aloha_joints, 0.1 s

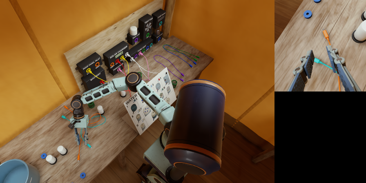R joints 15 90 76 79 -55 67 -79, 462 340 88, -37 39 -84, 74 67 -1, 35. Torso joints 422. Base. Camera -60 385 1229, 39 -41 -82, -72 -70 1
[0.262, 1.578, 1.325, 1.385, -0.952, 1.170, -1.377, 0.25, 0.422, 0.000, 0.000, 0.000]

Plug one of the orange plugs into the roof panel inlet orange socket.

[0.106, 1.615, 1.318, 1.250, -0.944, 1.199, -1.460, 0.25, 0.422, 0.000, 0.000, 0.000]
